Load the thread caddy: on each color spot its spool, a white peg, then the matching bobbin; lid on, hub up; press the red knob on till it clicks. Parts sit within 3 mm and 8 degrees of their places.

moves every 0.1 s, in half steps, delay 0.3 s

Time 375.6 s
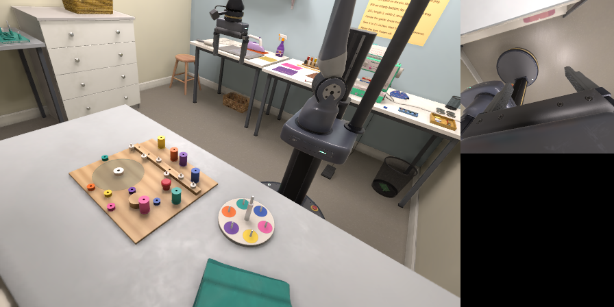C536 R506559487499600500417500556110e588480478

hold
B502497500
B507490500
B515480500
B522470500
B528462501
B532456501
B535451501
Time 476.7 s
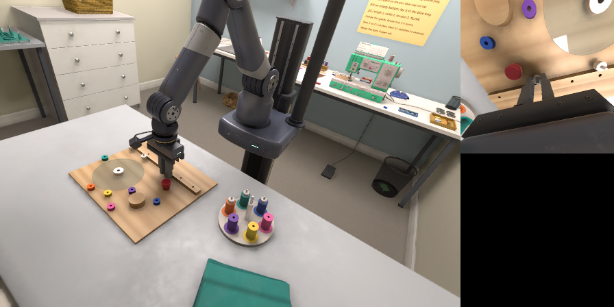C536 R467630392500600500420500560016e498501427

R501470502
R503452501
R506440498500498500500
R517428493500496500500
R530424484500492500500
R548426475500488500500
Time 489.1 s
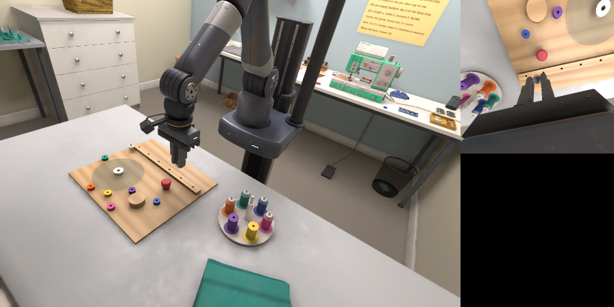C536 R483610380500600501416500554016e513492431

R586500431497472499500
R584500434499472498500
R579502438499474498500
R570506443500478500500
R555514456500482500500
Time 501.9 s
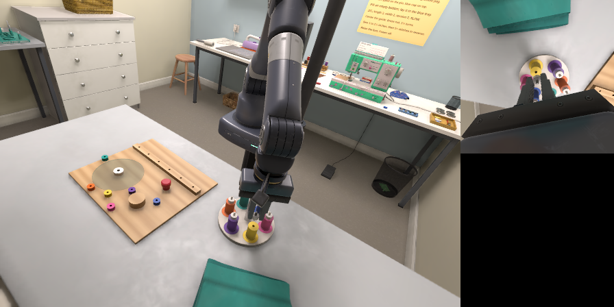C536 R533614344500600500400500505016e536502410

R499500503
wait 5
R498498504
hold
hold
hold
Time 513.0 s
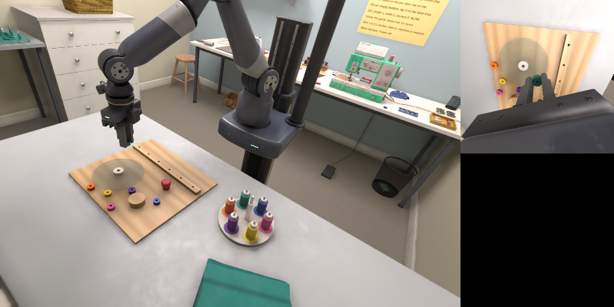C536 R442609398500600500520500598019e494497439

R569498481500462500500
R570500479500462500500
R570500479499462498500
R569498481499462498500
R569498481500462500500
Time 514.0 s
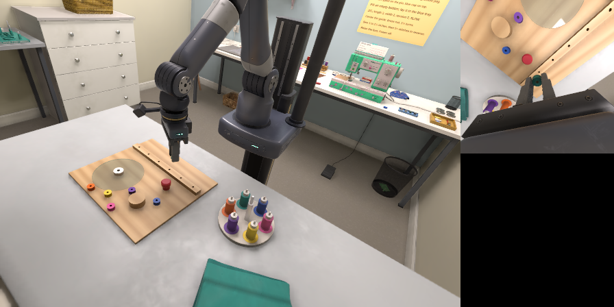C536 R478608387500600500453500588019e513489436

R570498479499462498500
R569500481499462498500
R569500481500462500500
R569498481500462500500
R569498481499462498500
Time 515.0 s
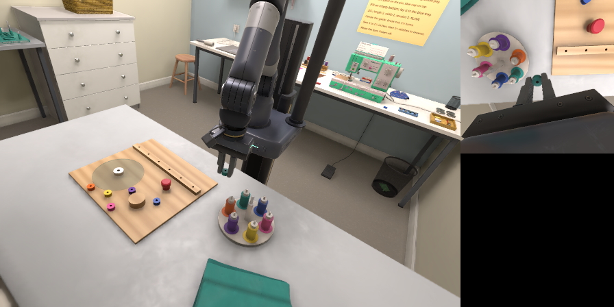C536 R518609375500600500405500532019e530488431

R535516491499482498500
R521518496502488499500
R511516498
R503508501500498500500
R498502501
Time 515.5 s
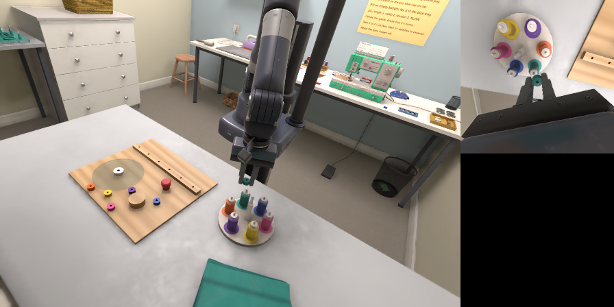C536 R529612372500600500401500511019e534490427

R498500501
hold
hold
hold
hold
hold
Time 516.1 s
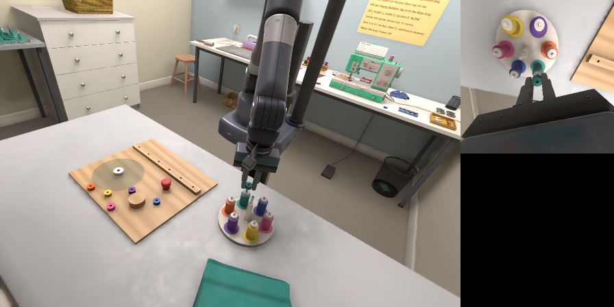C536 R530614371500600500400500510019e534491425

R498498504
hold
R497500502
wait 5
R499500503
R499504503
R499508503
R499510503
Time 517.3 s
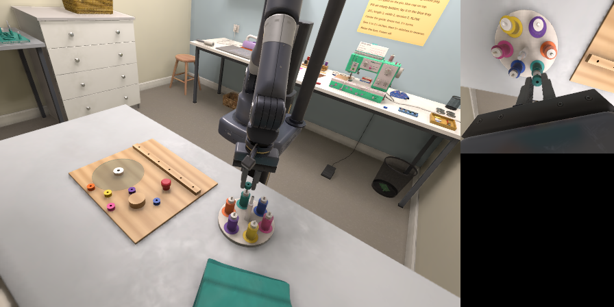C536 R529614371500600500400500510019e534491425

R499510503
R501510502
R501510502
R498510501
R498510501
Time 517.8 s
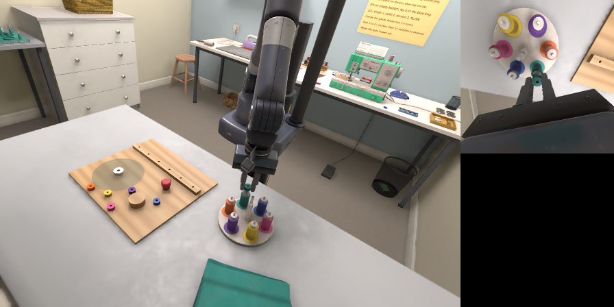C536 R530617372500600500400500510019e534492424

R498508501
hold
hold
R499500503499500498513
hold
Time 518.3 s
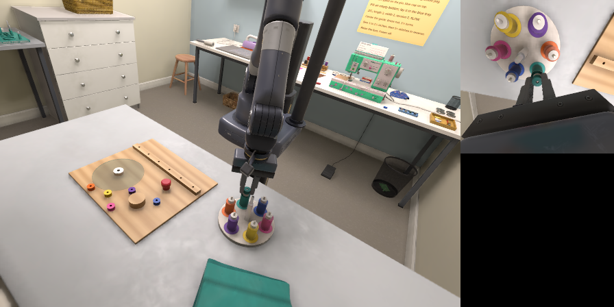C536 R530619371500600500400500510019e534493422

R499500503500500500500
hold
R500498500
R500490500
R498478501
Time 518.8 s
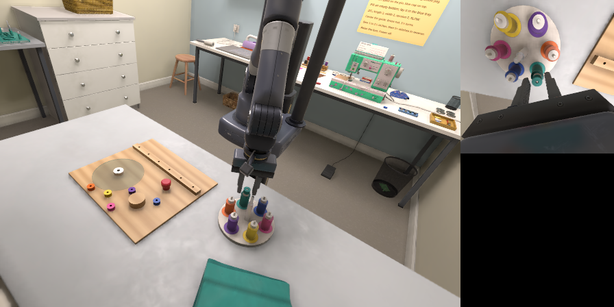C536 R530619372500600500400500510032e534493422

R488464501500504500500
R474454501500508500500
R450462497500514500500
R426476494500522500500
R409488493500528500500
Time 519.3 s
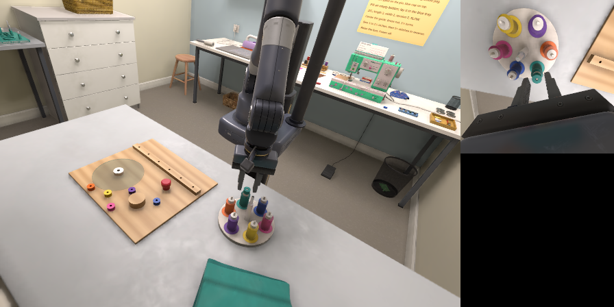C536 R528614371500600500401500512032e533490427

R402496493500530500500
R401500492500530500500
R399500493500532500500
R399502493499532503500
R401506492499530503500
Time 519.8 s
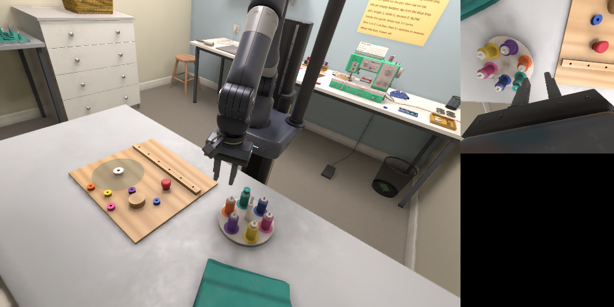C536 R506609369501600500406501534032e522492426

R403516492500528500500
R409524493500528500500
R419536494499526503500
R435546496499520503500
R457548497500512500500
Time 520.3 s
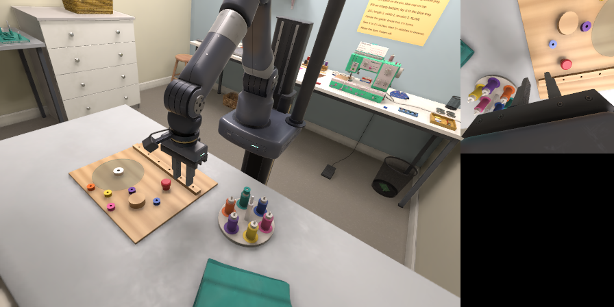C536 R479612367501600500419501559032e509499422

R477544498500506500500
R491532501
R498520501498502501500
R501510502
hold
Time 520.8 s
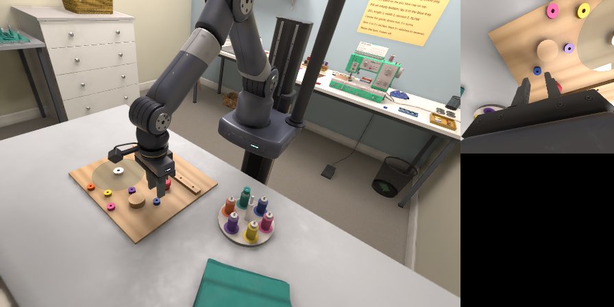C536 R466624366501600501428500570032e500508417

hold
hold
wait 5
R501510502
R501520502
R501526502
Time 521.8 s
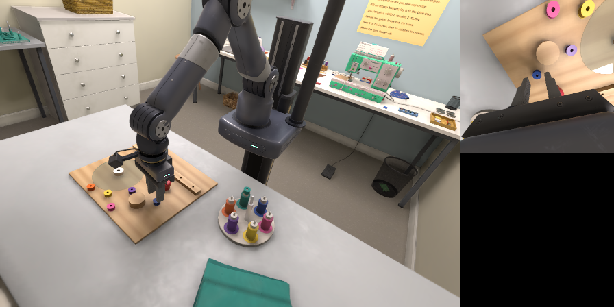C536 R466626365500600500429500570032e500508416

R501524502
R501518502
R501510502500500500482
R501504502
R499502503
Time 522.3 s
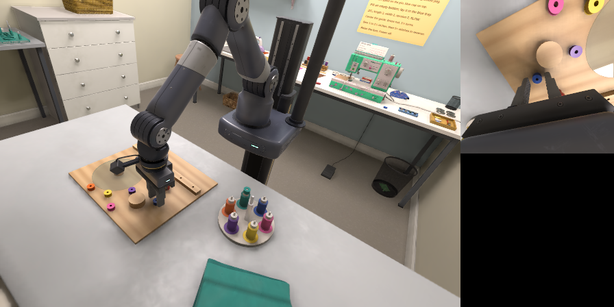C536 R466632365500600500429500570032e498512414

hold
hold
R501500502500500500494
hold
hold
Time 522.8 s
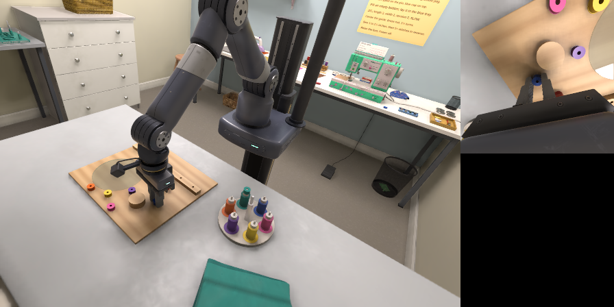C536 R466633365500600500429500570019e498512414

R501490502
R501478502
R504458502500498500500
R511442502500496500500
R528432503500492500500
R547428502500486500500
R569436502500480500500
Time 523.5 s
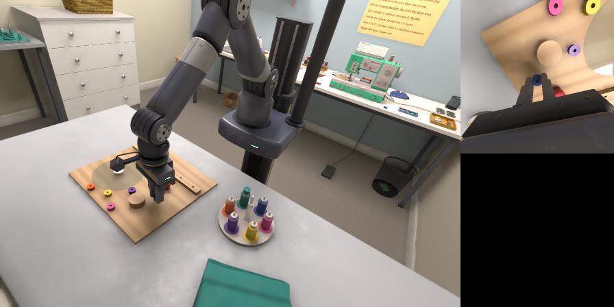C536 R468623365500600500427500568019e501507416

R586450503500474500500
R595466502500472500500
R600478503500470500500
R602488504501468497500
R603494503501468497500
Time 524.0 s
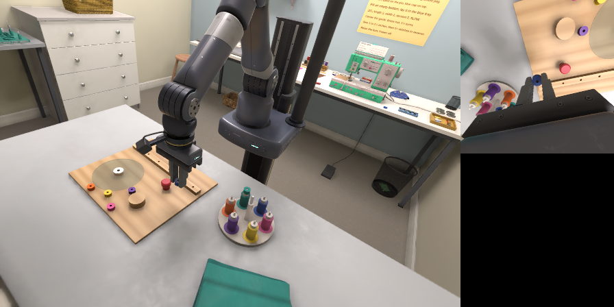C536 R487610366499600500415500553019e515496423

R602496502500470500500
R602498502500470500500
R600500503499468498500
R600500503499468498500
R593502503499472498500
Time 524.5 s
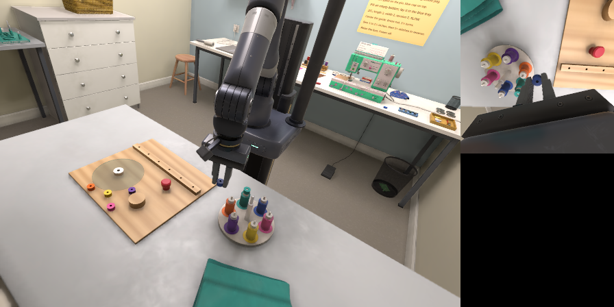C536 R515608366499600500404499527019e528491426

R584508504502476499500
R564514503502480499500
R546518501499486498500
R526518502499492498500
R511516502
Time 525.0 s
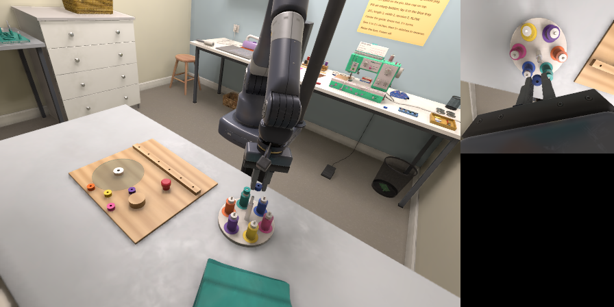C536 R539610366499600501400499502019e539491425

R503510501500498500500
hold
hold
hold
hold
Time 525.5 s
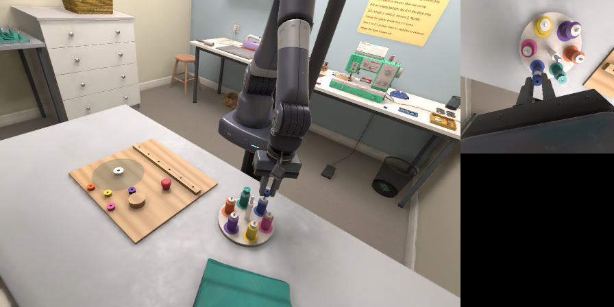C536 R542614366500600500400500497019e540492422

hold
hold
R497498502
hold
hold
R499500503
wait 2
R499502503
R498506504
R498510504
R499510503
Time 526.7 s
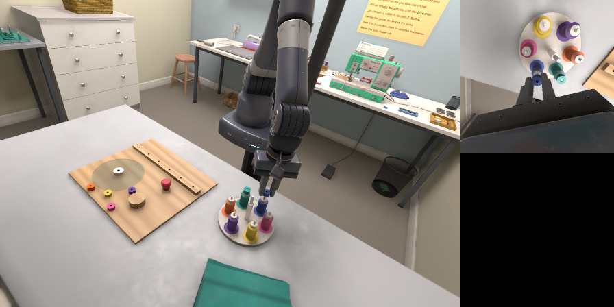C536 R542614366500600500400500497019e540492422

R499510503
R498510501
R498510501
R498510501
R499510503
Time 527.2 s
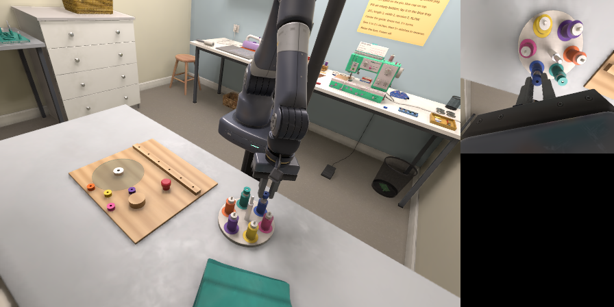C536 R542617367500600500400500497019e540494421

hold
hold
R499502503500500500513
hold
hold
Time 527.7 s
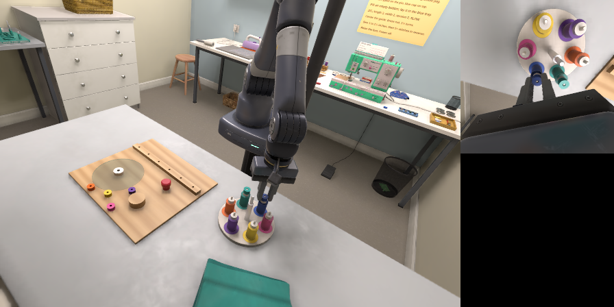C536 R542619366500600500400500497019e540494419

R500500500
R500498500
R498488501
R497476502
R488464503499502498500
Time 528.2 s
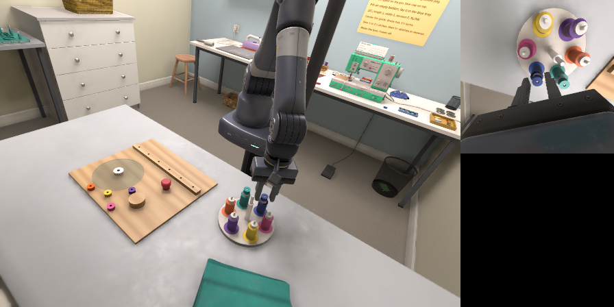C536 R542619366500600500400500497032e540495419

R473454503499504498500
R446460505500508500500
R420474506500512500500
R403488507500514500500
R396496507500516500500
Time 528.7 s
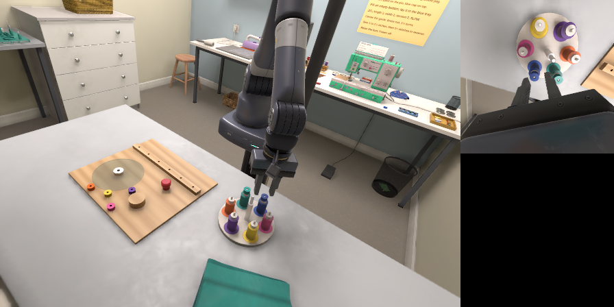C536 R538611367500600500400500499032e537491425

R395500508501516502500
R395500508501516502500
R395500508500516500500
R394500506498516501500
R396500507499516503500
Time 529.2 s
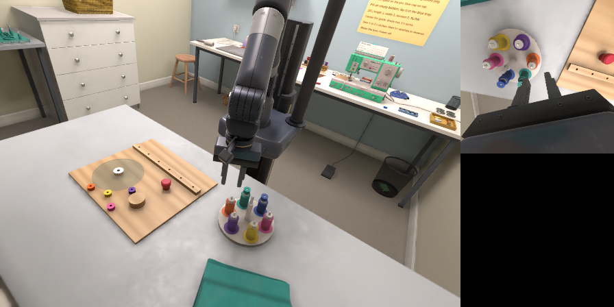C536 R511609368500600500401500513032e525491426

R396498507501516502500
R395498508500516500500
R395498508500516500500
R396500507498514501500
R396500507499514503500
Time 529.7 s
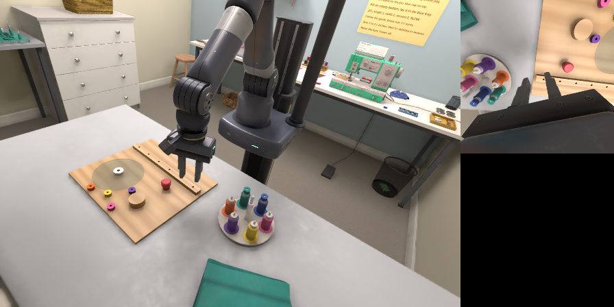C536 R482609369500600500404500528032e511495426

R395500508501516502500
R395500508500516500500
R396504507500516500500
R396508507499516503500
R398516506499516503500
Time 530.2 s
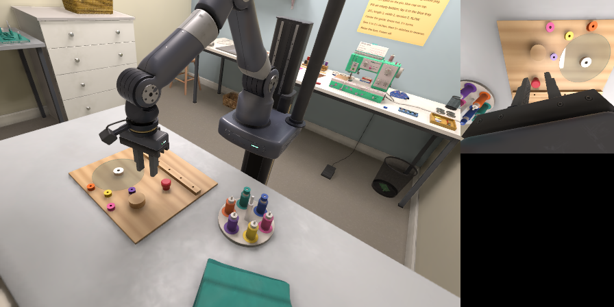C536 R451609371501600500410501543032e496504425

R401526506500514500500
R415540506500512500500
R434548506498510501500
R456548503499508503500
R475544502
